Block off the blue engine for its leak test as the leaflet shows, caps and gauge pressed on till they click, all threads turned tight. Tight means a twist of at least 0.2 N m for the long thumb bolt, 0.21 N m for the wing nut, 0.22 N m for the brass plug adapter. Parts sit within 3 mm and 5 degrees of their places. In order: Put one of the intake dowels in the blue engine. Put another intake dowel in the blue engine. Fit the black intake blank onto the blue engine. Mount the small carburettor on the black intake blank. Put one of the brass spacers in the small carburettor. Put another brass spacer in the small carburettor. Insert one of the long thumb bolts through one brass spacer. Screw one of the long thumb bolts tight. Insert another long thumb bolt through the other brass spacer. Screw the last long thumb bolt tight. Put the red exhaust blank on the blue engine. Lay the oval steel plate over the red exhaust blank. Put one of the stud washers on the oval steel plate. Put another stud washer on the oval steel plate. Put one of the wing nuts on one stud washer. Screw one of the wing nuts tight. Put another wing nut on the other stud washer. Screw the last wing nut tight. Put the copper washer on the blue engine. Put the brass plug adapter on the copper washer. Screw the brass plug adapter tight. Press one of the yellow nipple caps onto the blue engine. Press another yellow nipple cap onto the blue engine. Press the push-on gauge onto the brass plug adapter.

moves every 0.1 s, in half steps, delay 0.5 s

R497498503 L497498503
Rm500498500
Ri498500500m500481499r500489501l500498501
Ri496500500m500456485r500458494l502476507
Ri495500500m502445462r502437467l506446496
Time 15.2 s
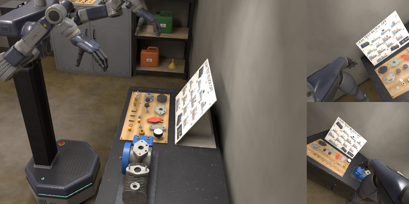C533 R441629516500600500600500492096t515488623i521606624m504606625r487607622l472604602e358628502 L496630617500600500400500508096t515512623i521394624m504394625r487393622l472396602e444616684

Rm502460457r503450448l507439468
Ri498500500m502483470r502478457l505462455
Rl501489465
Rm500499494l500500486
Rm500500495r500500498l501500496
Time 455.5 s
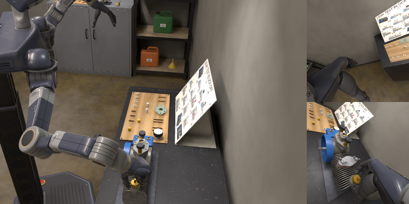C533 R492685413498600500581501559032t515524624i523570625m506570625r490540566l478539559e410659429 L434630647500600500405500467096t515512623i521394624m504394625r487393622l472396602e357626673

Rt500504500i500495500m500501500
Ri500495500m500501500
Rt500505499i500497499m500497499l501500500
Rt501514495i499493497m500491497r500500498l501500498
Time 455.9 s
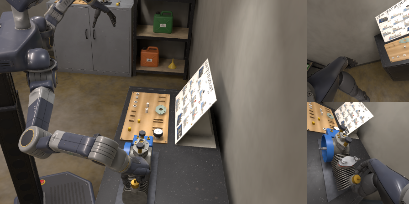C533 R492685413498600500581501559028t515526624i524568625m506568625r490540566l478539559e410659429 L434630647500600500405500467096t515512623i521394624m504394625r487393622l472396602e357626673

Rt502519494i498491497m500490497r500500497
Rt502521493i498489496m500489496l501500497
Rt502520493r500500497
Rt502520493r500500497l501501498
Rr500500497l500500498
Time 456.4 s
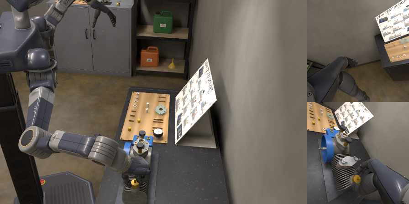C533 R492685414499600500581501559022t515529624i524564626m506567625r490540566l479539559e410659429 L434630647500600500405500467096t515512623i521394624m504394625r487393622l472396602e357626673

Ri498489497m499489496r500500497l500500498
R498498500500524500500
R498498498498564500500r500501497l500501498e449526501
R498498500498592500500t503522492i498488496m500488496e449548511
R498498498498602498500t505525491i498487496m500487495l500501498e482576532
R499498496500582498500t509528489i498487495m499484494r499501499e508570535
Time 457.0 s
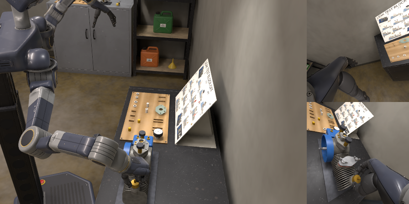C533 R491686413499600500581501559020t516530624i524564625m507566625r490540561l479540555e410659429 L434630647500600500405500467096t515512623i521394624m504394625r487393622l472396602e357626673

R499498494500542498500t512529488i497487495m499483493l500501499
Rt514529488m499482493r499501499
R496496493t515530488r500501499
hold
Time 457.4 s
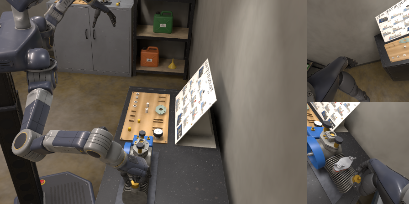C533 R491686414498600500597502523019t511531623i524562625m506567625r490541558l479540552e403665430 L434630647500600500406500467096t515512623i521394624m504394625r487393622l472396602e357626673

R498500498500500500500t516530487m498482492r500501499
hold
Rt518530487
Rt511529487
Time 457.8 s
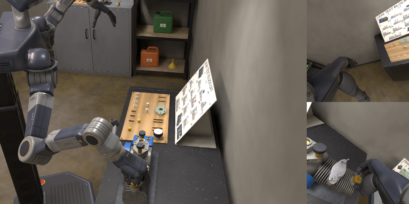C533 R492686414499600500599501486018t508531623i525560624m507567625r490542557l478541551e403675435 L434630647500600500405500467096t515512623i521394624m504394625r487393622l472396602e357626673

Rt500523490i497487495m500479491
Rt492510496i498489496m500484494
hold
Rt493509496i499488496m499485494
